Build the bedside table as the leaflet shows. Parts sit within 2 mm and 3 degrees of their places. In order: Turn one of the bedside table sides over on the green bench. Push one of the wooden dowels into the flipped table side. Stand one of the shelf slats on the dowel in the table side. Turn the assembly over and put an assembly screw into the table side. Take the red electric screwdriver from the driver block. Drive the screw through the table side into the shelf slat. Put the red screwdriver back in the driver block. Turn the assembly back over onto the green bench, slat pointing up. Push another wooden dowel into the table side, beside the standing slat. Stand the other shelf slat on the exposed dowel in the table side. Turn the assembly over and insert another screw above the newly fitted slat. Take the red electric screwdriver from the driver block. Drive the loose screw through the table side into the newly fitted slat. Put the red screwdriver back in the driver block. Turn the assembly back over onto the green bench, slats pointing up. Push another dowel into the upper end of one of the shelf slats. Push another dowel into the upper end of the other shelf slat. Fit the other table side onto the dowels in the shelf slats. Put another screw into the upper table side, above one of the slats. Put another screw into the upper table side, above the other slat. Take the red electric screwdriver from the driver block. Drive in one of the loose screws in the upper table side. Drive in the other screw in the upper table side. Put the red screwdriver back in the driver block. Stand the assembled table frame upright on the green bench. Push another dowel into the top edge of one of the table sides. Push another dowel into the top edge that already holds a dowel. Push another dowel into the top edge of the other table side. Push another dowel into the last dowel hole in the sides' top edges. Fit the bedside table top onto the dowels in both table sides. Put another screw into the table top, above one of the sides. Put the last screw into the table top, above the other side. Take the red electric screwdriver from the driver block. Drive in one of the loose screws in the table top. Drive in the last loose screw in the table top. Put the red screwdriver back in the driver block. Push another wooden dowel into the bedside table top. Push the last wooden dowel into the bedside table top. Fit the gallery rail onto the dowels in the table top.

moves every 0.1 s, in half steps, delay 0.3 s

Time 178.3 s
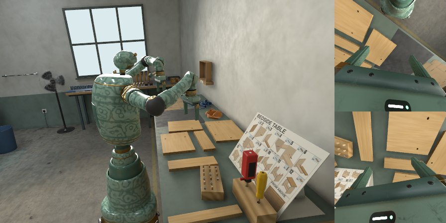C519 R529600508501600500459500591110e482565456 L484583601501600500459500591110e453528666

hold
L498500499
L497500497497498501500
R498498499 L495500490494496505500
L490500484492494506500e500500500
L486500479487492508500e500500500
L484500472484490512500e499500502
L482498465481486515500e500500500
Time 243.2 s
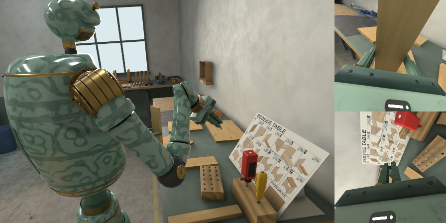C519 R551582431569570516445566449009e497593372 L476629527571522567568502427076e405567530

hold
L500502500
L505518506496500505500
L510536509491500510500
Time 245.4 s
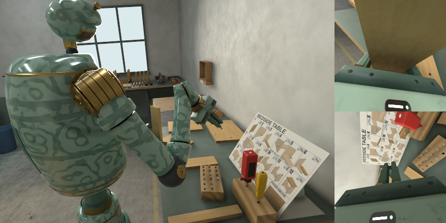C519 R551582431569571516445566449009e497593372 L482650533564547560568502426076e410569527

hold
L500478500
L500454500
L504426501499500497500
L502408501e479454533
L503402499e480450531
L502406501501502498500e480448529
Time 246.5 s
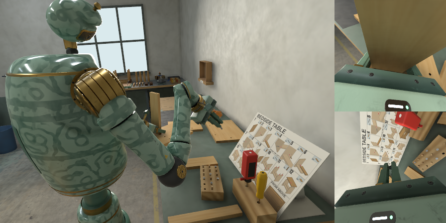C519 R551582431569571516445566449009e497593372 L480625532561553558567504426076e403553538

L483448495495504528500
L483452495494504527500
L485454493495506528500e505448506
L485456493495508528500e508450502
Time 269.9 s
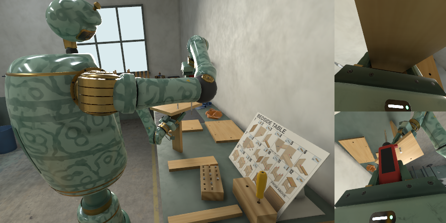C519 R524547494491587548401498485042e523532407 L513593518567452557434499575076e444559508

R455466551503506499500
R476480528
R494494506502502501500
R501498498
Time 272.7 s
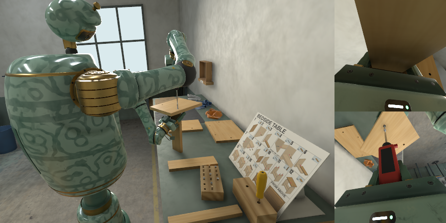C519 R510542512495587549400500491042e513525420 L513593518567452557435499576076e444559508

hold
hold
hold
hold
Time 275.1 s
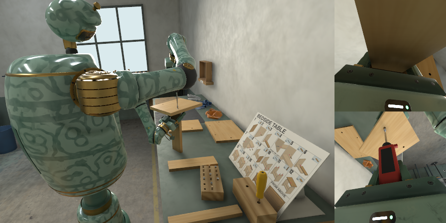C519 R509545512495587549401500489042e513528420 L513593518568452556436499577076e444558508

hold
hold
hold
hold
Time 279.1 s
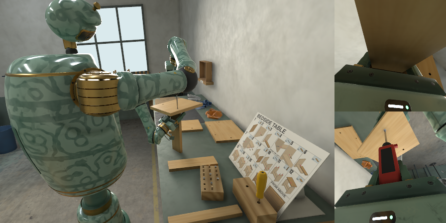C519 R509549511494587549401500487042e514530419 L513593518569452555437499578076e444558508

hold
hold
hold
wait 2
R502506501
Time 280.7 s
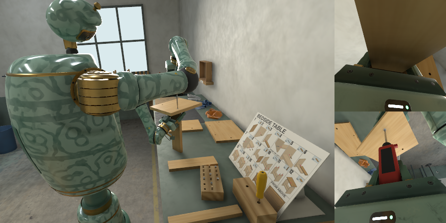C519 R509547511491586550402501481042e515531418 L513593518566452557434499575076e443559508

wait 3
R499498497
hold
R499498497
hold
hold
R505478491
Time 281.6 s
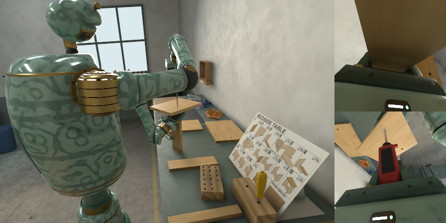C519 R509546511491587549402500481042e514529418 L513593518567452557434499575076e444559508

R515464479499498502500
R537482455501496503500
R558514430503494503500
R566534418503494505500
R564542415503494505500
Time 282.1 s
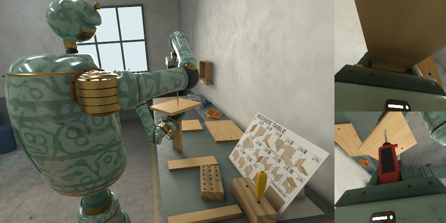C519 R511542508490587549402500480042e518528415 L513593518566452557434499575076e444559508

R559546418503496505500
R555548419501496504500e522554423
R555550417501498503500
R556552415
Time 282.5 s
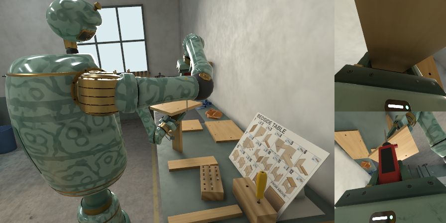C519 R524548493486585551403498477042e525536401 L513593518567452557434499575076e444559508

R554550414501502503500
R550548415
R548548412500502500500
R548548412500504500500
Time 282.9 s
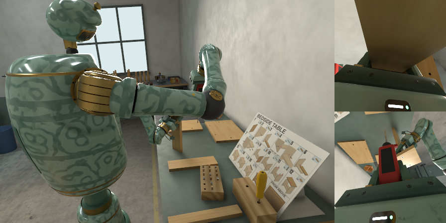C519 R536560475484584552403496475042e529547384 L513593518567452557434499575076e444559508

R549550411498504499500
R549548411498504499500
R547546410499506497500e484522432
R543546409499508497500
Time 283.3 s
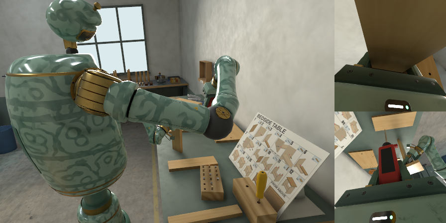C519 R549572453484584553403496478042e528554362 L513593518567452557434499575076e444559508

R543548409497508497500
R544546407497508497500
R542546406495508496500
R539544409495508496500
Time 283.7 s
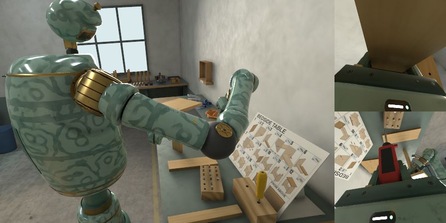C519 R559583434488584553402497482042e524558347 L513593518567452557434499575076e444559508

R533536422497508497500
R525526439497508497500
R515514467
hold
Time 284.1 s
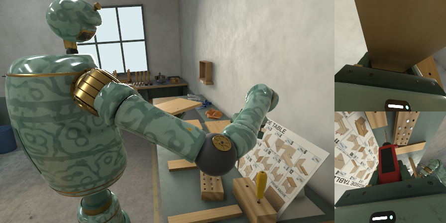C519 R568593414493586551401499488042e520559336 L513593518567452557434499575076e444559508

R497498501
hold
R498496499
hold
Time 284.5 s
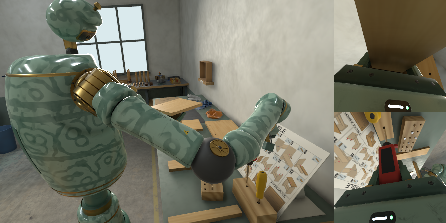C519 R571596408496587550400500491042e519558334 L513593518567452557434499575076e444559508

hold
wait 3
R502508501
R503518503
R503520503
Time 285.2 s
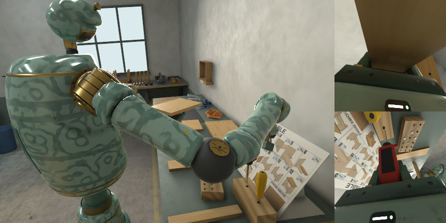C519 R571596408496587550400500491042e519558334 L513593518567452557434499575076e444559508

R502520501
R498520499
R496522499
R498526499
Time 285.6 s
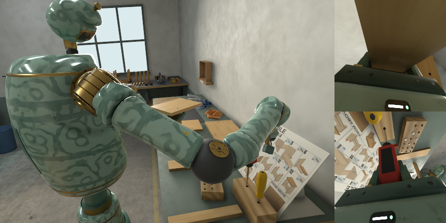C519 R572600408495587550400500491042e519560335 L513593518567452557434499575076e444559508

R500528500
R498526499
R498518499
R498508499
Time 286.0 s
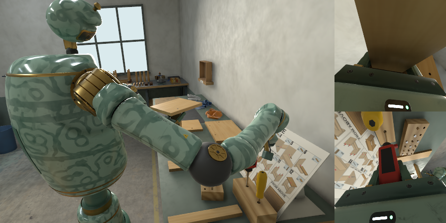C519 R572606408496587550400500491042e518563336 L513593518567452557434499575076e444559508

hold
hold
hold
R498518499
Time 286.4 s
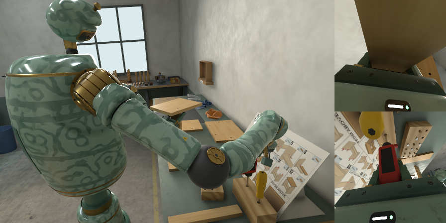C519 R572610408496587550400500491042e517564336 L513593518567452557434499575076e444559508

R498536499
R498534499
R498520499
R498508499
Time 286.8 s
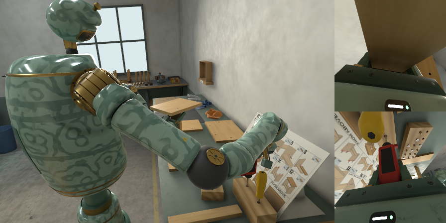C519 R572614408496587550400500491042e516566337 L513593518567452557434499575076e444559508

hold
hold
R500500500
hold
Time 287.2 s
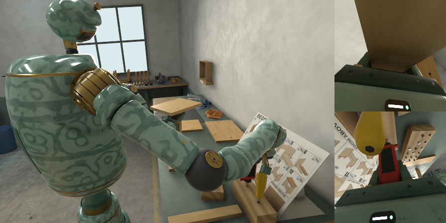C519 R572617408496587550400500491042e516567338 L513593518566452557434499575076e444559508

R497502501500500500528 L498496499
L498478499498502499500
L500458500492504498500
L499456502487504488500
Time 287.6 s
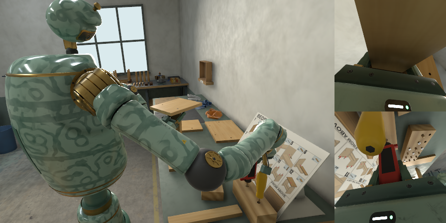C519 R572617408496587550400500491063e516567338 L513593518566452557434499575076e443559508

R499498497 L497472503480502477500
L494488505476500476500
R499494497 L494492506476500476500
R500474485 L492500506474502475500
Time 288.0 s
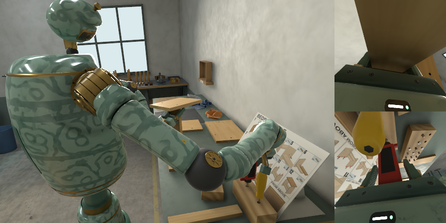C519 R572617408496587550400500491070e516567338 L513587519565455561436511576076e443555512

R501452471 L489504507474502477500
R502430459 L488508505476500478500
R502414453 L487512507476500478500
R502404459 L487516508474500477500
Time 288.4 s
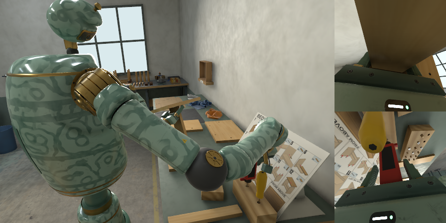C519 R572612405496587550400500491070e516565335 L511588521557459571443543570076e439560512

R501400471 L487520508474500477500e492518491
R500408487e509464490 L487524508474500475500e493520489
R499426497e510476501 L487526508476502476500e490520493
R499458502 L486534510476502478500e487522494
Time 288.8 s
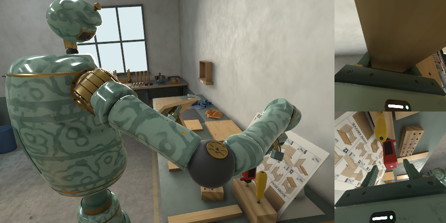C519 R573595398496587550400500491070e517557328 L509592522550465579451564559076e437565512

L484536510474500477500e488522492
L484538510474500477500e490520493
L484538510474500477500
L484536510474500477500
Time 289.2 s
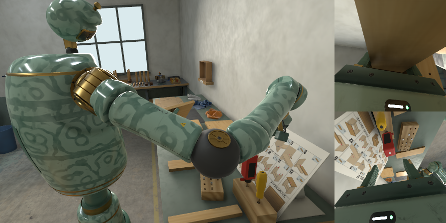C519 R573582397496587550400500491070e519551328 L506601525545475586467585542076e434570509

L484530510472500476500
L482518509472500476500
L482506509474500477500
L484494510474500477500
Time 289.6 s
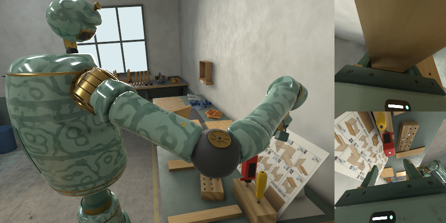C519 R573583397495587550400500491070e519551328 L503610527542488590483596521076e431574509

L486490510472500475500
L486488510474500475500
L484492510474500475500
L485496508472500476500
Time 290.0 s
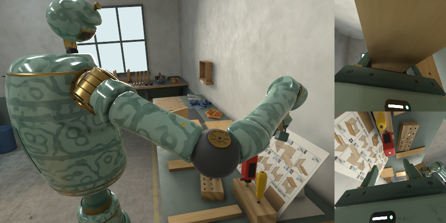C519 R573583397495586550400500491070e519551328 L500610529542502591500600498076e426573515

L487500508472500476500e479486527
L487502508472500475500
L487506508472500475500
L487510507472500476500
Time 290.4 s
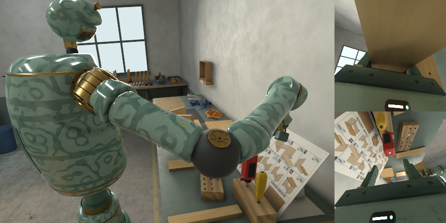C519 R573583397495586550400500491070e519551328 L497611531544515589517596476076e421571520

L486514506472500476500
L488516505472500476500
L488516505472500476500
L490516505472500476500
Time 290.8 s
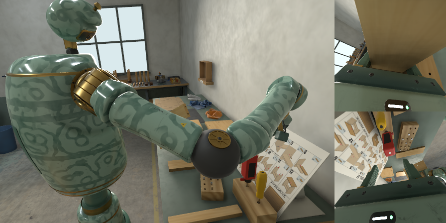C519 R573583397495586550400500491070e519551328 L494614533548526584533583455076e415569525

L491518503469500478500
L491520501469500478500
L491524501472500476500
L491528501472500476500
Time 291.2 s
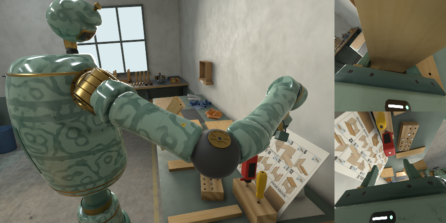C519 R573583397495587550400500491070e519551328 L492619534554537576545564438076e409567529

L492530500469500478500
L494532500469498478500e481496507
L494536498470498476500
L497538497470500476500
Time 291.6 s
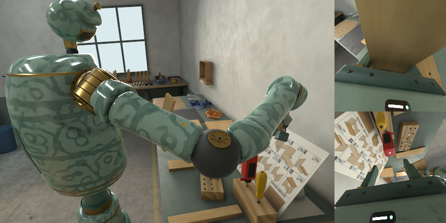C519 R573583397495587550400500491070e519551328 L491626535561543566553540425076e404567531

L495540496471502478500
L497532497474500482500
L497524497481500486500
L499510496490500493500
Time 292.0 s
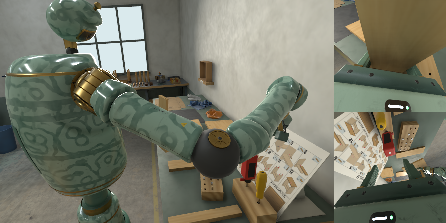C519 R573583397495587550400500491070e519551328 L491635535569546555557512419076e400568531

L497500497497500497500
hold
hold
L499494497
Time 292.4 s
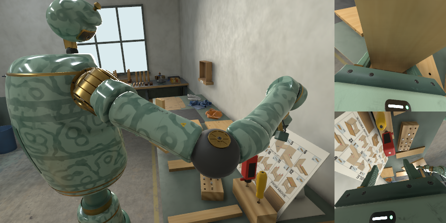C519 R573583397495587550400500491070e519551328 L491639535571548551557502418076e399570530

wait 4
L499504497
L499514497
L499522497
L499528497501500498500
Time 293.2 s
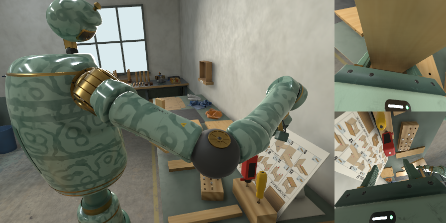C519 R573583397495587550400500491070e519551328 L491639535571547551557502418076e399570530

L497530497
L497526497500500500500
L496516499
L499510497497500497510
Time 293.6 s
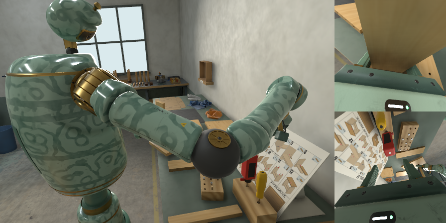C519 R573583397495587550400500491070e519551328 L491646535571547552557503418076e401574526

hold
R498498499
hold
hold
